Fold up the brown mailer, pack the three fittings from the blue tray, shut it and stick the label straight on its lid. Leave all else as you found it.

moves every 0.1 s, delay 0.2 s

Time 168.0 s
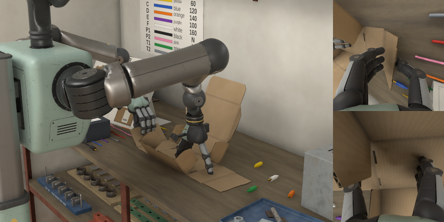C517 R520679681503600504441499581126t500425645i523574647m500574647r477574647e526573614 L476672746529585456453553571016t500518645i523484646m500484647r477482646e385583762

Lt500495500i500505500m500505500r500504500
L501499499501499500500t500495500i500505500m500505500r500504500
Rt500515505 L502495498502499501500t500495500i500505500m500505500r500504500
L503490497504500502500t500494500i500505500m500505500r500505500e506489498
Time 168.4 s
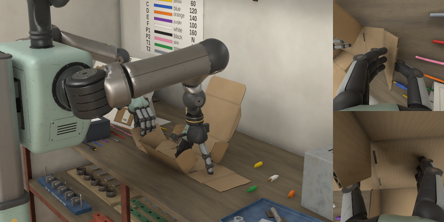C517 R520679681503600504441499581126t500424645i523574647m500574647r477574647e526573613 L477672746529585456453553571005t500513645i523490647m500490647r477487646e385583762

L505484494506500504500t500500499m500501500r500505500
Rm500499500 L507480491507500505500t500500499i500500499r500505500
L510477488510500507500t500497499i500502499m500502499r500499500
L512475485512500509500t500490497i500504499m500505498r500501499
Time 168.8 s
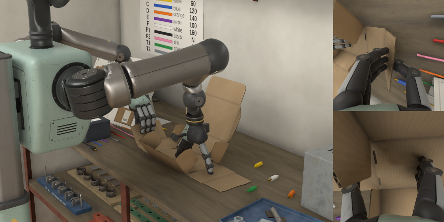C517 R520679682503600504441498581126t500424644i523574647m500574647r477574647e526573613 L477668744527588461451548573001t500511646i523492647m500492648r477492647e386579762

Rm500499500 L514475481514501510500t500485494i500507497m500508497r500504497
Rt500515506 L516477478515500511500t500483492i500510496m500510496r500507497
L518479476515500511500
Ri500480506 L519482474515500511500e554471470
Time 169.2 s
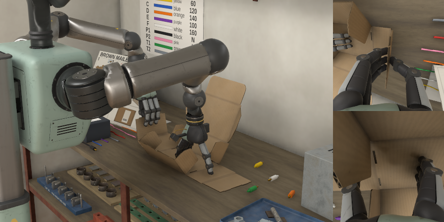C517 R520679682503600504441498581126t500424644i523574647m500574646r477574647e526573613 L482657737514597480446525580000t500509645i523493647m500493647r477493646e402566756

L520486473515500511500e557472462
Rt500515505 L522490471515500511500e558472453
L522495471514500510500e556474445
L521498473514501509500e551482443
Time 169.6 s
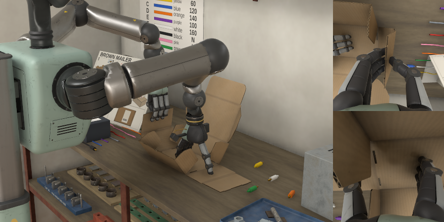C517 R520679682503600504441499581126t500424645i523574647m500574646r477574647e526573614 L489650726499600502444497583000t500509645i523493647m500493647r477493646e426554740

Rm500499501 L517501477511501507500e541491450
Ri500480506 L514502483508500505500e530495458
L508502491504500503500t500486493i500511495e516498475
hold
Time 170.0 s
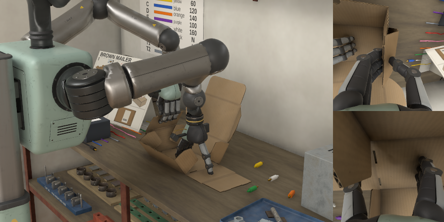C517 R520679681503600504441499581126t500425645i523574647m500574646r477574647e526573614 L496649716487597520446477581000t500509645i523493647m500493647r477492646e440549723

hold
hold
Rt500514504
Rt500513504 Lt500490496i500508497m500508497r500505498
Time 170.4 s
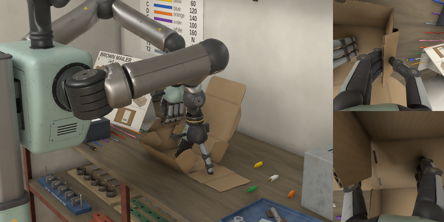C517 R520679681503600504441499581126t500425645i523574647m500574647r477574647e526573614 L498650714484596523446472580000t500509645i523493647m500493647r477492646e444548716

L499501502499500499500t500497499i500502499m500502499r500501499
Ri500479506 L497501505497500498500t500501500i500499500m500499500r500499500
Rm500499500 L493499510494500496500
L490497515491500494500t500501500i500499500m500499500
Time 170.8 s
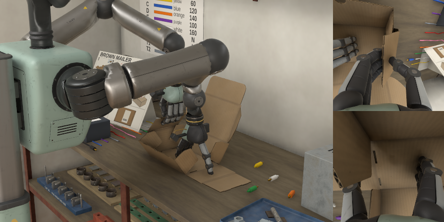C517 R520679681503600504441499581126t500425645i523574647m500574647r477574647e526573614 L497650714486597522446474580000t500510645i523492648m500492648r477491647e443548718

L487496519488500492500t500501500r500499500
L484496522487500491500t500503499i500497499m500497499r500497499
L484495522486500491500t500507499i500493499m500493499r500493499
Rt500513504 L486494519487500491500t500509499i500491499m500491499r500491500
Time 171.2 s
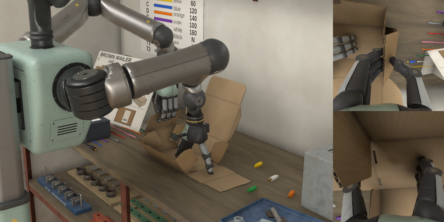C517 R520679681503600504441499581126t500425645i523574647m500574646r477574647e526573614 L492648722497600506444493583004t500512645i523490647m500491648r477490647e427547735

L489492515488500492500t500507500i500493500r500494501
R499510497 L491489513489500493500m500496500e465504519
R500491497 L491485513488500492500i500499500e462505517
R500470497 L489484516487498491500e456510519
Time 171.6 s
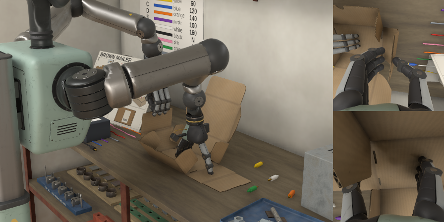C517 R520679681503600504441499581126t500425645i523574647m500574647r477574647e526573613 L487644729509599488445515582020t500520645i523482647m500482647r477482647e409550747

R499455498500501500500t500503501i500491502 L482491522487495490500t500499500e452518521
R498451498501503502500t500492498i500512497m500501500 L477499527487493490500e451528521
R499460497502506506500t500489497i500517495 L475505529488492490500e452535518
R501470497502509512500t500491497i500515495 L479507528489492491500
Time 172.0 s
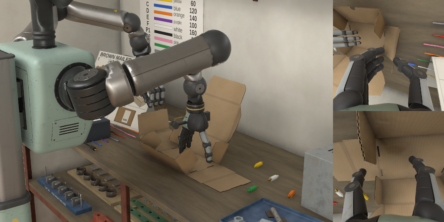C517 R520663681502600504443498582122t500433648i523558652m500574647r477574647e525563609 L481640739524592470444538573020t500520645i523482647m500482647r477482647e388557756

R504480496503513517500i500508497 L489504516
R505488495505516521500 L498501504498499499500
R505492493506518524500i500502499
R503495493506519525500 L500500497
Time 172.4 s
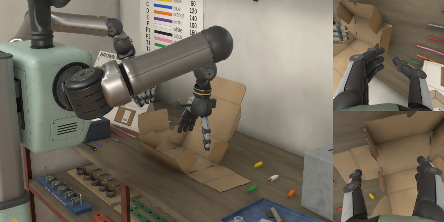C517 R520653680480597511461482590126t500425645i523573647m500575647r477574647e529565599 L476642747534586463442550564020t500519645i523482647m500482647r477482647e376566759

R501496495506520525500
R501496495506520525500
R502496494506519526500
R503496494506519526500
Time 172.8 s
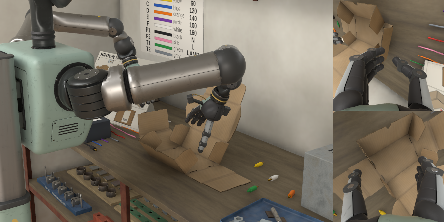C517 R521651679452583530499466594126t500424645i523574646m500574647r477574647e534577584 L476642747533587463442550564020t500519645i523482647m500482647r477482647e376566759

R502496494507520526500
R500497494507520525500e498537461
R500497493506520525500e494535461
R500496494506520525500
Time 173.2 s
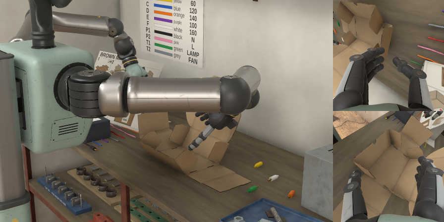C517 R522649677437557553540465585126t500424645i523574646m500574647r477574647e534592568 L476642747533587463442550564020t500519645i523482647m500482647r477482647e376566759

R500497495507520526500
R499498496507518524500
R498504500505515519500
R497510507504511514500
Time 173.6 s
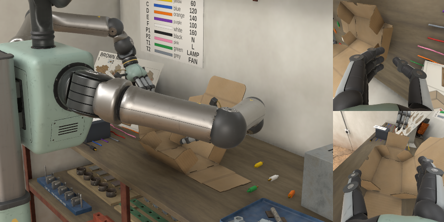C517 R522647675440528575572479566126t500424645i523574646m500574647r477574647e528608552 L476642747533587463442550564020t500519645i523482647m500482647r477482647e376566759

R496518514502506508500
R495521516
R496514510
R498505503
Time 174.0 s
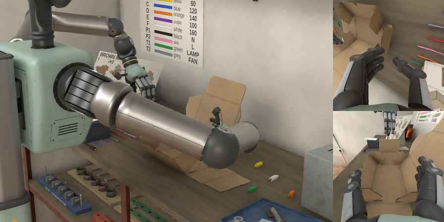C517 R521653681445518581581487558126t500424645i523574646m500574647r477574647e525616552 L476642747533587463442550564020t500519645i523482647m500482647r477482647e377566759

R499500499
hold
hold
hold
